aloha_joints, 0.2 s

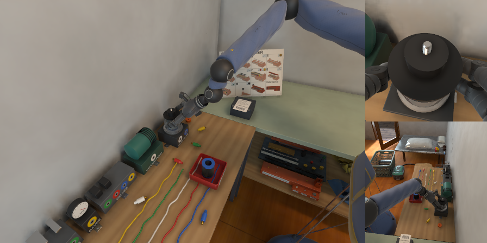R joints 105 29 -119 112 -43 -39 -120, 879 -28 131, 71 18 -68, 24 -97 -1, 80, tips 0 -54 177, 15 48 178, -15 49 178. Torso joints 679. Camera 399 528 725, 46 -61 -64, -82 -57 -5
[1.830, 0.509, -2.077, 1.962, -0.758, -0.678, -2.097, 0.53, 0.000, -0.054, 0.177, 0.015, 0.048, 0.178, -0.015, 0.049, 0.178, 0.679]

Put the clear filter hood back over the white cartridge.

[1.829, 0.509, -2.078, 1.962, -0.757, -0.678, -2.098, 0.60, 0.000, -0.060, 0.177, 0.015, 0.057, 0.178, -0.015, 0.057, 0.178, 0.679]
